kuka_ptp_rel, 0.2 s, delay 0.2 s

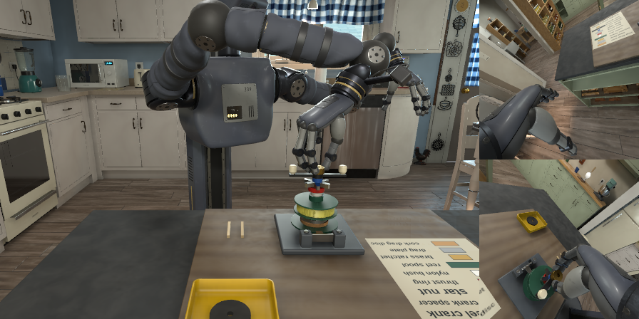R joints 117 1 -120 68 111 -110 155, 555 -80 157, 0 -1 -100, -18 -98 0, 18, tips 11 30 124, 24 61 125, 7 65 126, -9 41 57, -21 41 52. L joints -11 74 52 127 83 -98 24, 379 426 211, 0 0 -100, -100 0 0, 96, tips 15 12 123, 21 -106 124, 4 -106 125, -13 -107 122, -28 -104 102. Torso joints 576. Base. Camera 989 -514 344, -83 49 -28, 51 86 0

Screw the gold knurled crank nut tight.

R: PTP_REL {A1 0.06, A2 0.09, A3 0.01, A4 0.16, A5 0.02, A6 0.03, A7 0.06}
R: GRIP(2.9)
R: SET_thumb({thumb_x -3.3, thumb_y -11.8, thumb_z 4.0})
R: SET_index({index_x 1.7, index_y 5.8, index_z 1.4})
R: SET_middle({middle_x 0.5, middle_y 7.5, middle_z 2.7})
L: PTP_REL {A1 0.03, A2 0.01, A3 0.05, A4 0.08, A5 0.03, A6 -0.06, A7 0.07}
